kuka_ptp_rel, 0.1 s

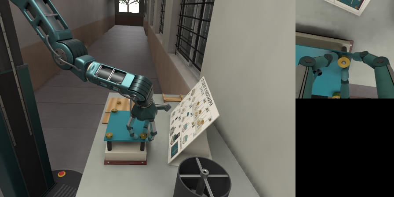R joints 2 31 51 40 -87 83, 538 52 129, -1 1 -100, 2 -100 -1, 38, tips 0 -27 152, 24 14 152, -24 14 152. Torso joints 809. Base. Camera 720 -520 586, -26 86 -44, 95 32 6

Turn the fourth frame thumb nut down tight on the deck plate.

PTP_REL {A1 0.11, A2 0.17, A3 -0.38, A4 0.05, A5 0.06, A6 -0.20}
GRIP(39.7)
